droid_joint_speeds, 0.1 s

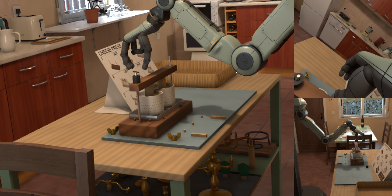R joints 10 35 97 2 -92 -3, 750 -91 243, 4 -2 -100, 99 -11 4, 38, tips 19 28 149, 31 85 150, 8 85 150, -13 48 79. Torso joints 666. Base. Camera 87 1520 574, 36 -90 -25, -93 -35 -8

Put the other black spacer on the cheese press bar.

[0.35, 0.10, -0.51, 0.32, 0.51, -0.63, 0.67, 0.000, 0.000, 0.000, 0.000, 0.000, 0.000, 0.000, 0.000, 0.000, 0.000, 0.000, 0.000, 0.000, 0.000, 0.000, 0.00]
